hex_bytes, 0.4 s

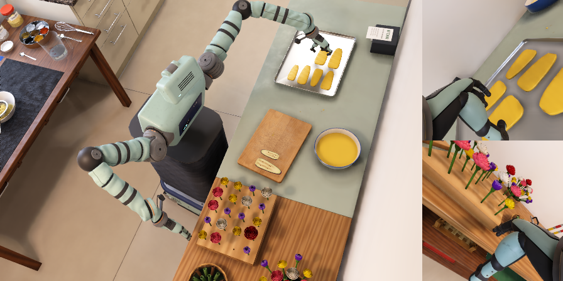R -424 1614 502, -4 100 3, 85 5 -52, 81, tips 13 -10 103, 18 89 104, 3 90 105. L 252 1617 1349, 0 100 0, -89 0 45, 35, tips 12 -7 94, 12 -72 95, 5 -37 62. Base. Camera 1672, -16 86 49, 98 18 0

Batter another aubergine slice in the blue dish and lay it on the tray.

7FC7FF801800800800000800800800800800800800800800C7A81379A7FD807AED8F68007FD7F17FF7FF7F3800800800800800800
